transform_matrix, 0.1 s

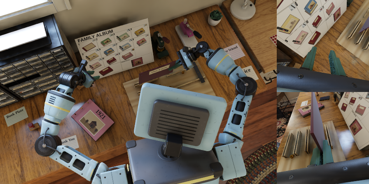R 607 -157 150, -13 87 -47, 99 15 0, 4. L 635 265 196, 35 -51 -79, -82 -57 0, 32. Base. Camera 74 145 1435, 32 -7 -95, -22 -98 0
right matrix: -0.072 0.989 -0.132 0.607 0.464 0.151 0.873 -0.157 0.883 0.001 -0.469 0.150; gripper: 0.004
left matrix: 0.447 -0.824 0.348 0.635 -0.649 -0.567 -0.507 0.265 0.616 0.001 -0.788 0.196; gripper: 0.032
base: 0.000 0.000 0.000

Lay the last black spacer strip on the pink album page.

right matrix: -0.071 0.989 -0.133 0.607 0.461 0.150 0.875 -0.157 0.885 0.001 -0.466 0.150; gripper: 0.000
left matrix: 0.448 -0.824 0.348 0.635 -0.649 -0.567 -0.507 0.265 0.615 0.001 -0.788 0.196
base: -0.005 -0.025 0.000
